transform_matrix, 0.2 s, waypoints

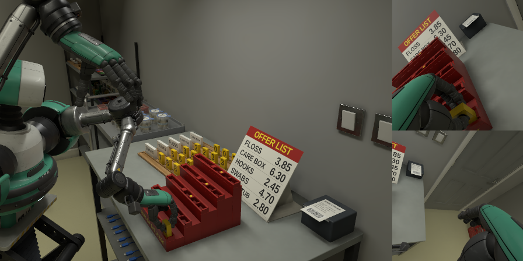R 455 -235 499, 0 0 -100, 100 0 0, 96, tips 15 -12 123, 21 106 124, 4 106 125, -13 107 122, -28 104 102. L 513 -41 79, 16 15 -98, -79 -58 -21, 12, tips 15 -32 125, 24 -59 126, 6 -59 126, -10 -43 56, -22 -42 51. Base. Camera 698 -833 660, -11 93 -34, 99 11 -1
right matrix: 0.000 1.000 0.001 0.455 1.000 0.000 -0.004 -0.235 -0.004 0.001 -1.000 0.499; gripper: 0.096; thumb: 0.015 -0.012 0.123; index: 0.021 0.106 0.124; middle: 0.004 0.106 0.125; ring: -0.013 0.107 0.122; little: -0.028 0.104 0.102
left matrix: 0.594 -0.789 0.158 0.513 -0.804 -0.576 0.148 -0.041 -0.026 -0.215 -0.976 0.079; gripper: 0.012; thumb: 0.015 -0.032 0.125; index: 0.024 -0.059 0.126; middle: 0.006 -0.059 0.126; ring: -0.010 -0.043 0.056; little: -0.022 -0.042 0.051
base: 0.000 0.000 0.000

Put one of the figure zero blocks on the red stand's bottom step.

right matrix: 0.000 1.000 0.001 0.455 1.000 0.000 -0.004 -0.236 -0.004 0.001 -1.000 0.499
left matrix: 0.594 -0.789 0.157 0.514 -0.804 -0.576 0.148 -0.041 -0.026 -0.215 -0.976 0.079; gripper: 0.015; thumb: 0.015 -0.031 0.125; index: 0.024 -0.060 0.126; middle: 0.006 -0.062 0.126; little: -0.021 -0.041 0.051
